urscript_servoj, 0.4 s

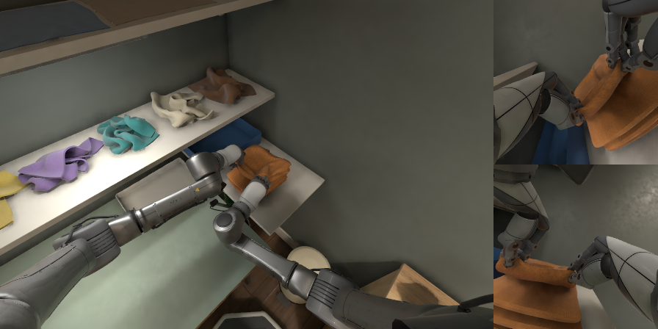R joints 16 0 -50 65 -75 -89 123, 607 -83 967, 72 -34 -61, 34 -59 73, 0, tips 17 43 135, 27 59 137, 6 51 134, -11 51 131. L joints 35 23 -57 83 12 -29 17, 706 -2 968, 43 -11 -90, -54 77 -35, 3, tips 16 -37 135, 25 -55 136, 7 -56 137, -11 -52 132. Torso joints 938. Base. Camera 133 -4 1633, 65 -4 -76, -6 -100 0
servoj([0.2803, -0.0009, -0.8749, 1.1312, -1.3136, -1.5506, 2.1525]) # right
rq_move(255) # right
set_thumb([0.017, 0.043, 0.135]) # right
set_index([0.027, 0.059, 0.137]) # right
set_middle([0.006, 0.051, 0.134]) # right
set_ring([-0.011, 0.051, 0.131]) # right
servoj([0.6170, 0.4068, -0.9974, 1.4490, 0.2048, -0.4988, 0.2972]) # left
rq_move(248) # left
set_thumb([0.016, -0.037, 0.135]) # left
set_index([0.025, -0.055, 0.136]) # left
set_middle([0.007, -0.056, 0.137]) # left
set_ring([-0.011, -0.052, 0.132]) # left
set_torso([0.938])
set_base([0.000, 0.000, 0.0000])

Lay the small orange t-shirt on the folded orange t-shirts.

servoj([0.2881, -0.0153, -0.8886, 1.1017, -1.3077, -1.5767, 2.1455]) # right
set_thumb([0.019, 0.060, 0.128]) # right
set_index([0.023, 0.045, 0.132]) # right
set_middle([0.006, 0.050, 0.133]) # right
servoj([0.6212, 0.4230, -1.0137, 1.4571, 0.2282, -0.5008, 0.2921]) # left
rq_move(255) # left
set_thumb([0.018, -0.055, 0.129]) # left
set_index([0.022, -0.045, 0.132]) # left
set_middle([0.006, -0.049, 0.133]) # left
set_ring([-0.011, -0.051, 0.132]) # left
set_base([0.000, 0.000, 0.0002])
